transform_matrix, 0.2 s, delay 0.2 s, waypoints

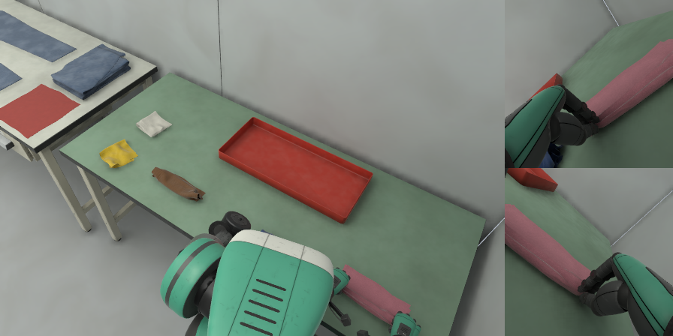R 417 -280 24, 37 -1 -93, 93 9 37, 0, tips 15 39 124, 24 49 125, 6 49 125, -10 43 56, -22 42 51. L 420 -70 24, 34 -2 -94, -93 10 -34, 0, tips 16 -41 125, 24 -51 126, 6 -49 124, -10 -43 56, -22 -42 51. Base. Camera -221 -143 1274, 53 38 -76, 61 -79 3
right matrix: -0.079 0.926 0.368 0.417 0.996 0.090 -0.013 -0.280 -0.045 0.366 -0.930 0.024; gripper: 0.000; thumb: 0.015 0.039 0.124; index: 0.024 0.049 0.125; middle: 0.006 0.049 0.125; ring: -0.010 0.043 0.056; little: -0.022 0.042 0.051
left matrix: -0.103 -0.935 0.340 0.420 -0.995 0.103 -0.018 -0.070 -0.018 -0.340 -0.940 0.024; gripper: 0.000; thumb: 0.016 -0.041 0.125; index: 0.024 -0.051 0.126; middle: 0.006 -0.049 0.124; ring: -0.010 -0.043 0.056; little: -0.022 -0.042 0.051
base: 0.000 0.000 0.000

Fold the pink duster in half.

right matrix: -0.079 0.928 0.363 0.415 0.996 0.089 -0.009 -0.280 -0.040 0.361 -0.932 0.023; thumb: 0.017 0.044 0.120; index: 0.024 0.055 0.125; middle: 0.006 0.055 0.123; ring: -0.010 0.042 0.059; little: -0.021 0.040 0.056
left matrix: -0.102 -0.937 0.335 0.418 -0.995 0.103 -0.014 -0.070 -0.021 -0.335 -0.942 0.022; thumb: 0.016 -0.046 0.120; index: 0.023 -0.055 0.125; middle: 0.006 -0.056 0.123; ring: -0.010 -0.041 0.060; little: -0.021 -0.040 0.056
base: 0.000 0.001 0.000
